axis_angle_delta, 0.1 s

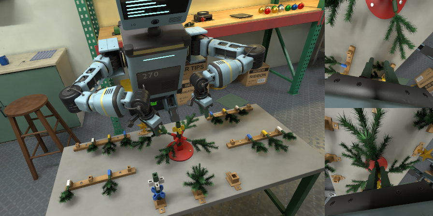R 451 -109 187, -11 21 -97, -89 -46 0, 11. L 365 175 164, -4 19 -98, -97 -23 -1, 30. Base. Camera 1113 -186 769, -82 15 -56, 24 97 -9

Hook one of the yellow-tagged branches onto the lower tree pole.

right position: -1.2 3.4 2.0; rotation: -0.03 -0.02 -1.00 14.0; gripper: 0.0
left position: 1.7 5.2 -0.6; rotation: 0.07 0.03 1.00 11.7
